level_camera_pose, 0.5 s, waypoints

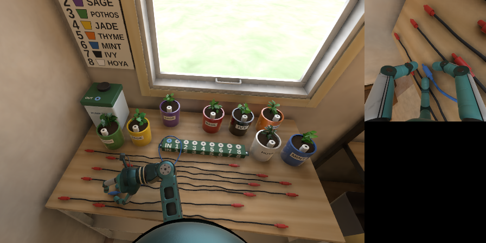R -265 691 253, -69 71 -9, 71 70 8, 37, tips 0 -27 153, 23 13 151, -23 13 151. Base. Head 6 48. Camera 713, 0 75 66, 100 0 0
R434673313431571491571570508037t500500500i500500500m500500500 B500500500 E500500

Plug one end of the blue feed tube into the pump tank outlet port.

R435672313431572491571569508053i511506503m489506503
